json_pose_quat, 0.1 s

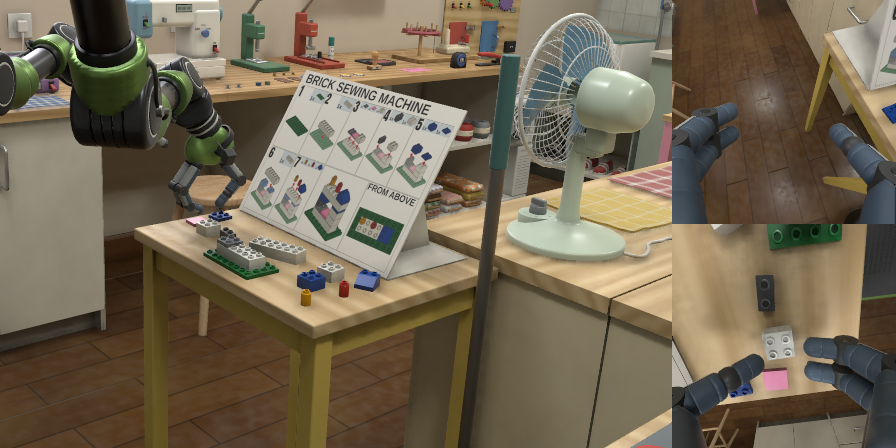R 489 150 826, -2 0 -100, -100 3 2, 32, tips 0 -25 129, 12 24 131, -12 24 131. L 538 421 905, 74 -14 -66, -29 -95 -13, 83, tips 0 51 145, 12 -49 147, -12 -49 147. Base. Camera -342 -1149 1323, 62 72 -32, 77 -64 6
{"right": {"position": [0.489, 0.150, 0.826], "rotation": [0.009, 0.697, -0.717, -0.007], "gripper": 0.032, "thumb": [0.000, -0.025, 0.129], "index": [0.012, 0.024, 0.131], "middle": [-0.012, 0.024, 0.131]}, "left": {"position": [0.538, 0.421, 0.905], "rotation": [0.001, 0.896, -0.161, 0.413], "gripper": 0.083, "thumb": [0.000, 0.051, 0.145], "index": [0.012, -0.049, 0.147], "middle": [-0.012, -0.049, 0.147]}, "base": [0.000, 0.000, 0.000]}

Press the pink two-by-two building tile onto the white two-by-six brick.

{"right": {"position": [0.501, 0.197, 0.808], "rotation": [0.011, 0.694, -0.720, -0.012], "middle": [-0.012, 0.023, 0.131]}, "left": {"gripper": 0.084, "index": [0.012, -0.050, 0.147], "middle": [-0.012, -0.050, 0.147]}}
